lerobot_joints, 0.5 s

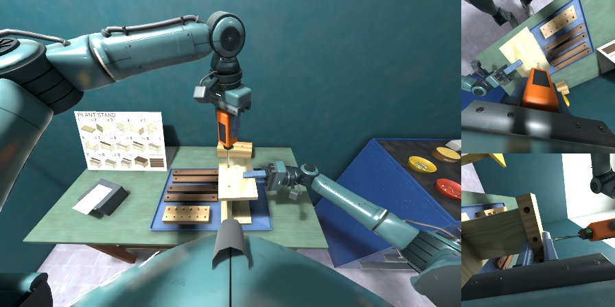R joints 28 40 -49 88 141 -58 -10, 420 -54 216, -3 100 -2, -1 2 100, 18. L joints 103 15 -88 86 102 -95 28, 458 8 391, 2 -1 -100, 69 72 1, 42. Torso joints 494. Base. Head 0 45. Camera 108 0 644, 71 0 -71, 0 -100 0
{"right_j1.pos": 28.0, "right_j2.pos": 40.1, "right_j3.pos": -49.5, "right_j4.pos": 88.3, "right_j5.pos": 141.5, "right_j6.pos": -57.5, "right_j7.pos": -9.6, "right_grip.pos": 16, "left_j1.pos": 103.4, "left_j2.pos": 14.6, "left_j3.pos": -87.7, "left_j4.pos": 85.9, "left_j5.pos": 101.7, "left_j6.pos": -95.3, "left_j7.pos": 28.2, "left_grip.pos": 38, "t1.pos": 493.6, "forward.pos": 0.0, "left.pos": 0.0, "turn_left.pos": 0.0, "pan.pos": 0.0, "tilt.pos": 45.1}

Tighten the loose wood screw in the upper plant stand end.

{"right_j1.pos": 28.9, "right_j2.pos": 40.4, "right_j3.pos": -50.3, "right_j4.pos": 88.2, "right_j5.pos": 140.2, "right_j6.pos": -57.4, "right_j7.pos": -8.9, "right_grip.pos": 0, "left_j1.pos": 101.8, "left_j2.pos": 14.7, "left_j3.pos": -88.7, "left_j4.pos": 86.2, "left_j5.pos": 100.7, "left_j6.pos": -94.1, "left_j7.pos": 27.3, "left_grip.pos": 29, "t1.pos": 492.5, "forward.pos": 0.0, "left.pos": 0.0, "turn_left.pos": 0.0, "pan.pos": 0.0, "tilt.pos": 45.1}
